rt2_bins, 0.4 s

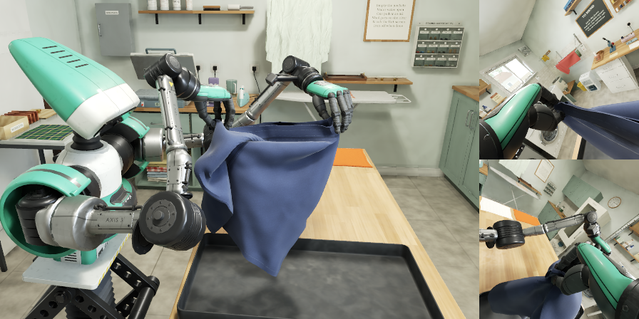R 354 61 592, 22 22 -95, 65 69 31, 2, tips 15 34 124, 21 49 125, 1 52 127, -13 48 122, -28 49 109. L 645 57 591, 30 -36 -88, -48 75 -47, 0, tips 17 -45 122, 21 -58 127, 4 -53 126, -13 -47 122, -28 -49 109. Base. Camera 484 -904 879, -8 93 -37, 100 8 0

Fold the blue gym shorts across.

0 125 154 164 133 122 131 255 128 128 128 128 128 128 128 128 128 128 128 128 128 128 128 125 154 164 121 130 136 255 128 128 128 128 128 128 128 128 128 128 128 128 128 128 128 128 128 128
